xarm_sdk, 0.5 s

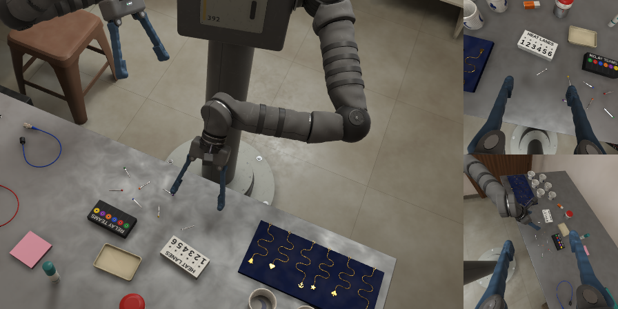R 391 -176 392, 54 42 -73, 81 -50 31, 124. L 546 -9 78, 54 -11 -83, -19 -98 1, 119. Camera 1210 86 1320, -55 -2 -84, -15 99 8
right.set_servo_cartesian([390.8, -175.6, 391.6, 157.2, -37.5, 72.9])
right.set_gripper_position(850)
left.set_servo_cartesian([546.1, -9.0, 77.7, 179.2, -33.7, -10.5])
left.set_gripper_position(815)

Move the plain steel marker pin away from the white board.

right.set_servo_cartesian([391.0, -175.8, 391.6, 157.2, -37.5, 72.9])
left.set_servo_cartesian([588.5, -16.8, 55.2, 179.6, -26.0, 34.4])
left.set_gripper_position(210)
